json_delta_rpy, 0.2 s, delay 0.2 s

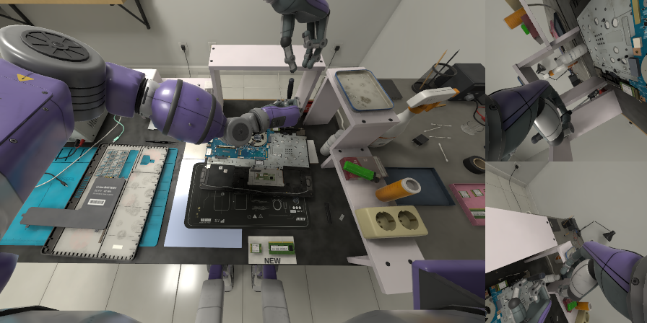R 531 -133 276, -38 -19 -90, 39 -92 3, 22, tips 15 28 124, 23 65 125, 6 65 125, -10 40 66. L 552 -143 148, 94 -33 -12, 34 94 0, 0, tips 20 -39 106, 19 -55 108, 7 -45 63, -10 -44 55. Base. Head 0 63. Camera 164 0 502, 45 0 -89, 0 -100 0

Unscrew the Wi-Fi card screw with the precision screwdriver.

{"left": {"position": {"x": -0.8, "y": 1.2, "z": 1.0}, "rotation": {"roll": 0.3, "pitch": -2.3, "yaw": 0.0}}}
